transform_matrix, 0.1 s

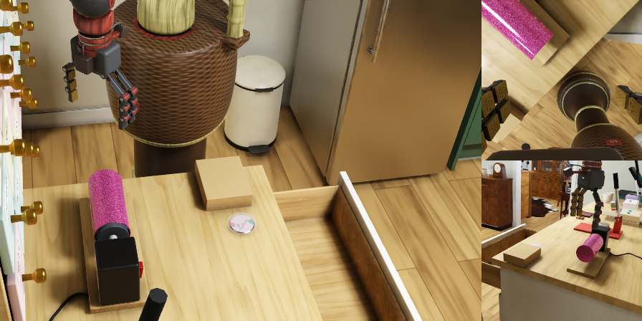R 553 202 239, 0 0 -100, 1 -100 0, 132. Camera 1478 1037 1186, -67 -35 -65, -52 85 8
matrix: 1.000 0.013 -0.002 0.553 0.013 -1.000 -0.002 0.202 -0.002 0.002 -1.000 0.239; gripper: 0.132

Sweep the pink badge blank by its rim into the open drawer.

matrix: 0.997 0.083 -0.008 0.540 0.083 -0.997 0.004 0.240 -0.008 -0.004 -1.000 0.229
